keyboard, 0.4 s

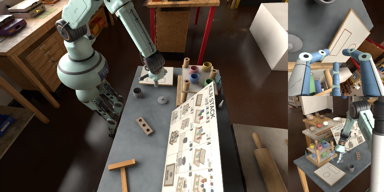R 27 610 655, 7 87 49, 14 -50 86, 40, tips 0 -28 146, 24 14 146, -24 14 146. Base. Camera 705, -7 76 65, 100 9 0

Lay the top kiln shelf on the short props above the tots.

> a10 f16 s3 i2 q9
